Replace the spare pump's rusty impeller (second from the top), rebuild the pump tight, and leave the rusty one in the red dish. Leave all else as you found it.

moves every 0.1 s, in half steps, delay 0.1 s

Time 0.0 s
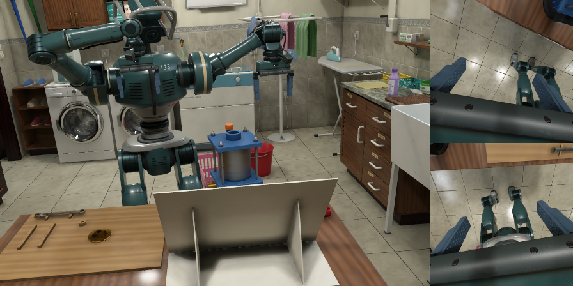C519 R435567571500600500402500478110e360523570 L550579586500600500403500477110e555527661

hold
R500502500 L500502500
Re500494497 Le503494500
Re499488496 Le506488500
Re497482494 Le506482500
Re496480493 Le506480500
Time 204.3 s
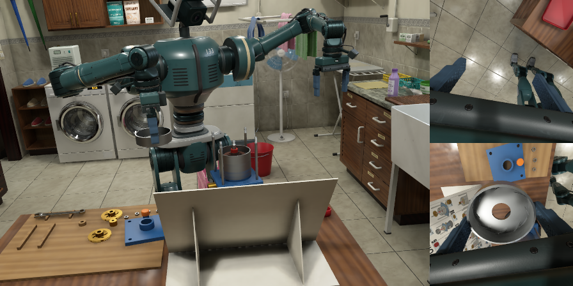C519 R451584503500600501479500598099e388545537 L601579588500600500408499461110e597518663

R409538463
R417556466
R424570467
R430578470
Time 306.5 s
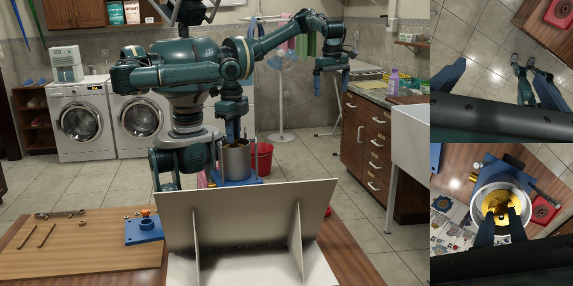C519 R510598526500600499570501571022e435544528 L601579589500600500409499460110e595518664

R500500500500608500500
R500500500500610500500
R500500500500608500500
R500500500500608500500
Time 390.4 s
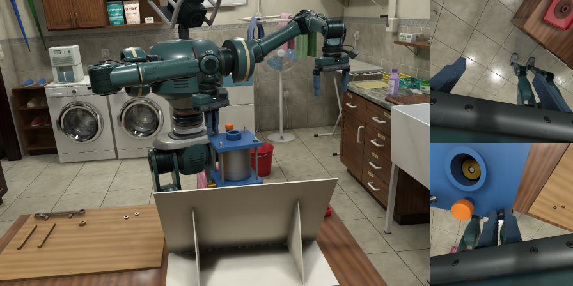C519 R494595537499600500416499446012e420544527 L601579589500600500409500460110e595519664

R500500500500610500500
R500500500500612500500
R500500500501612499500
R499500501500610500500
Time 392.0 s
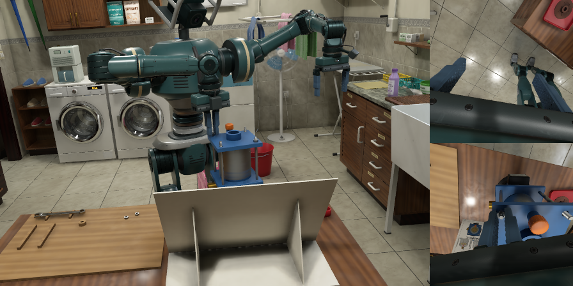C519 R494595537500600499593500535012e420535528 L601579589500600500409499460110e595519664

R500500506501612501500
R500500506501610499500
R500500506501610499500
R501500504503602500500
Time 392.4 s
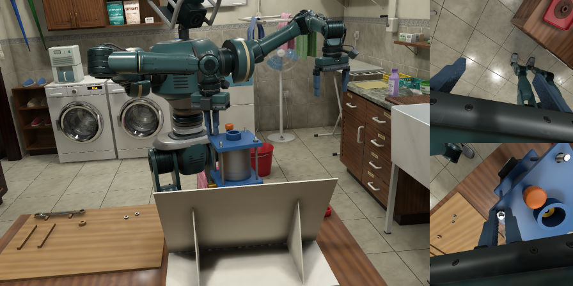C519 R494595536500600499589499454012e420532529 L601579589500600500409500460110e595519664

R501500504501562501500
R501500504500524500500
hold
hold
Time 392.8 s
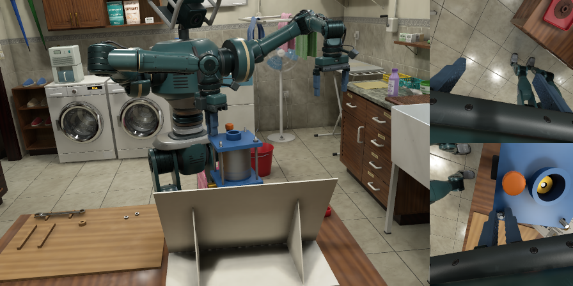C519 R494595536500600499556500417012e420530530 L601579589500600500409500460110e595519664

R500500500500500500500
hold
hold
hold
R500500503500474500510
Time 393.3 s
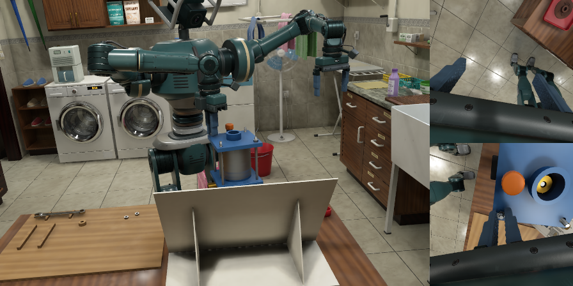C519 R494595536500600499556500417012e420530530 L601579589500600500409500460110e595519664

R501500504500446500507
R501500504500418500500
R500500500500400500500
R500500500500392500500
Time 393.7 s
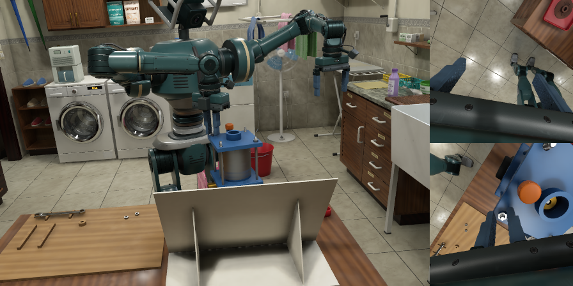C519 R494595537500600500587500451019e420532529 L601579589500600500409499460110e595519664

R500500500500388500500
R500500500500388500500
R499502499500388500500e499508499
R501500499500390500500
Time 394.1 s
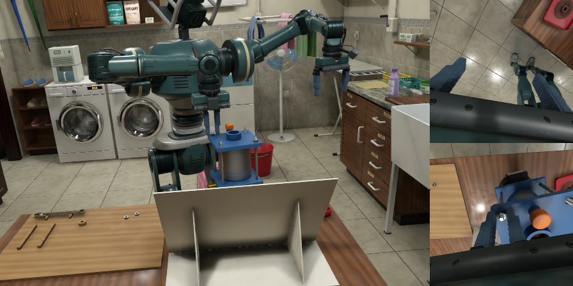C519 R494595537500600500595500532019e420536528 L601579589500600500409499460110e595519664

R500500500500390500500
R500500500500388500500
R500500500500390500500
R500500500499390499500
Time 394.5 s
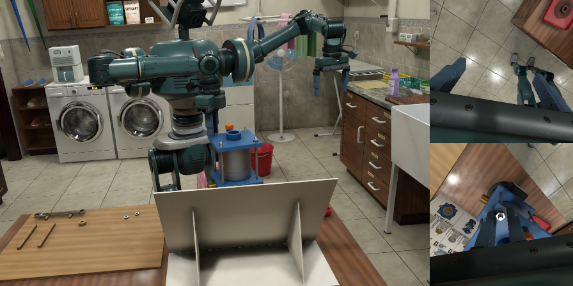C519 R494595537500600500540500592019e420538528 L601579589500600500409499460110e595519664

R500500500499390499500e500502500
R499500499500390500500
R500500500500390500500
R500500500500388500500
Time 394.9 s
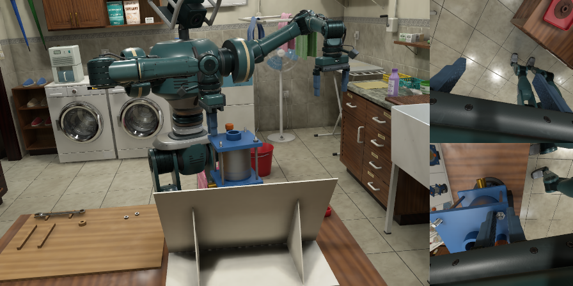C519 R494595537500600500460500591019e420539528 L601579589500600500409499460110e595519664

R500500500500388500500
R500500500500388500500
R500500500499388501500
R500500500500390500500e503500500
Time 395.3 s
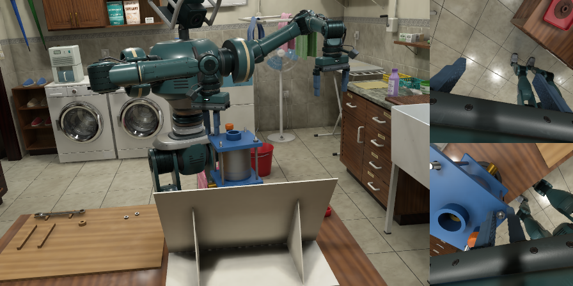C519 R494595537500600500405500531019e420542527 L601579589500600500409499460110e595519664

R500500500500390500500
R500500500500388500500
R500500500500388500500
R500500500500388500500
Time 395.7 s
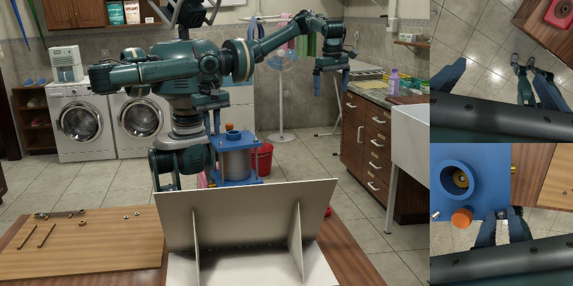C519 R494595537500600500413500450019e420543527 L601579589500600500409500460110e595519664

R500500500500396500500
R500500500500436500500
hold
hold
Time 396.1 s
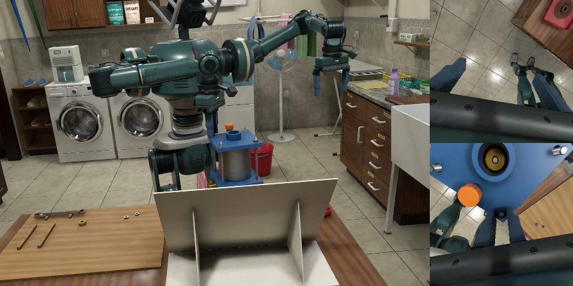C519 R494595537500600500457500410019e420545527 L601579589500600500409499460110e595519664

hold
R500500500500524500481
R500500500500552500500
R500500500500578500500e499488501
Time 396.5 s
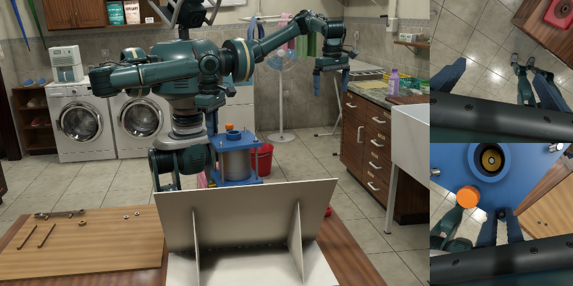C519 R494595537500600500446500416013e420545527 L601579589500600500409499460110e595519664

R501500501500600500500
R500500500500610500500
R500500500500612500500
R500500500500612500500
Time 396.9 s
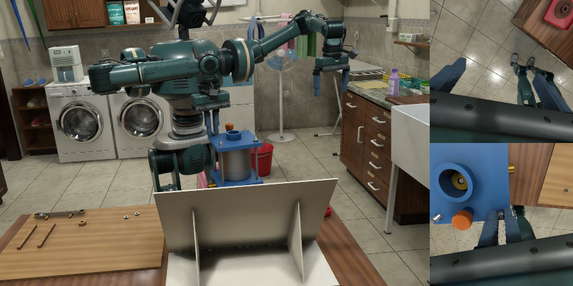C519 R494595537500600500403500475012e420543527 L601579589500600500409499460110e595519664

R500500500500610500500
R500500500500612500500e499488501
R500500500500612500500
R499500501500612500500
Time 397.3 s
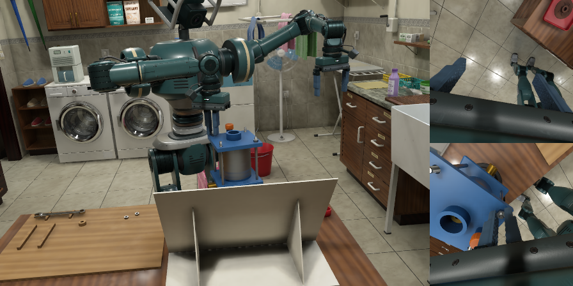C519 R494595537500600500416500555012e420542527 L601579589500600500409499460110e595519664

R499500501500610500500
R499500501501612499500
R499500501501612499500e499490501
R497500503501612501500
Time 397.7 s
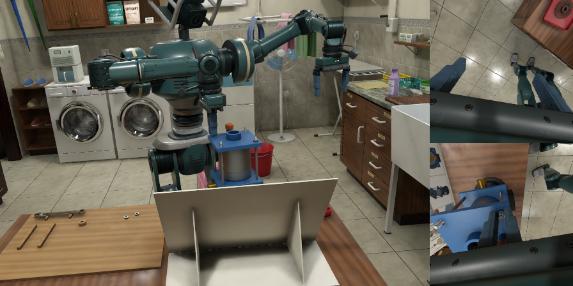C519 R494595537501600500485500599012e420540528 L601579589500600500409499460110e595519664

R497500503501610501500
R497500503503612500500
R499500504503612500500e500484503
R499502504501610501500
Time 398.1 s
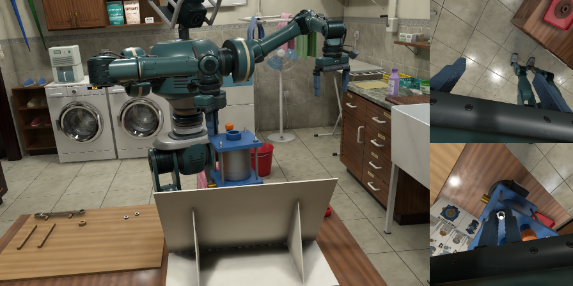C519 R494595537501600500563500577012e420538528 L601579589500600500409500460110e595519664

R499502504501610501500
R499502504503610500500
R499502504503612500500
R500502506501610499500
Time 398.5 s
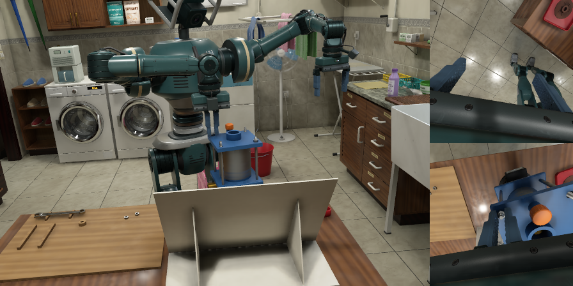C519 R494595536500600500600500505012e420535528 L601579589500600500409500460110e595519664

R500502506500610500500
R500502506503612500500e501484504
R501502504503602500500
R501502504500564500500
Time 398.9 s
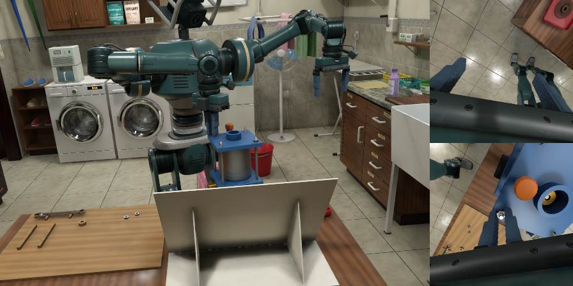C519 R494595536500600499571500430012e420532529 L601579589500600500409499460110e595519664

R501502504500522500500
hold
hold
R500500500500500500500
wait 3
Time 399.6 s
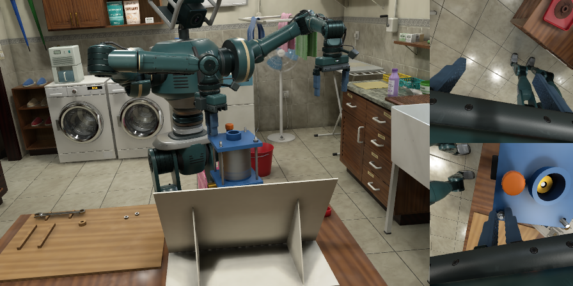C519 R494595536500600499556499417012e420531529 L601579589500600500409499460110e595519664

R500500503500474500510
R501500504501446499507
R501502504500420500500
R501500501500400500500
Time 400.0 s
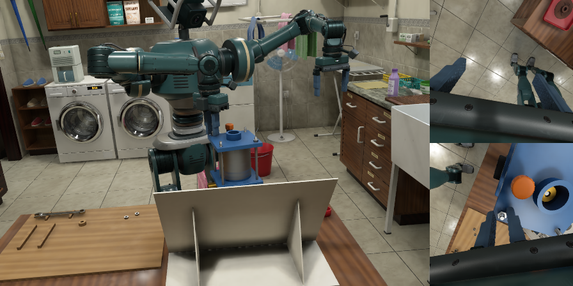C519 R494595537500600500576500435019e420532529 L601579589500600500409499460110e595519664

R500500500500392500500
R500500500500388500500
R500500500500388500500
R500500500500390500500e499506499
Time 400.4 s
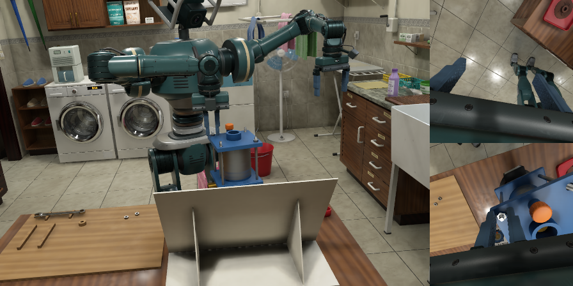C519 R494595537500600500599500512019e420535528 L601579589500600500409500460110e595519664

R500500500500392500500
R500500500499390499500
R500500500499388499500
R499500499500388500500
